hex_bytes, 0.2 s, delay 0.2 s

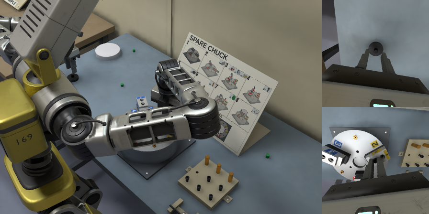R 19 889 907, 0 100 0, 85 0 -53, 10. L -402 974 1313, 0 100 0, 70 0 -72, 34. Base. Camera 1032, 0 68 74, 100 1 0

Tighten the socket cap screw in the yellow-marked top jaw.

8038038047F9806DA1FEE800800800800800800B12800800800
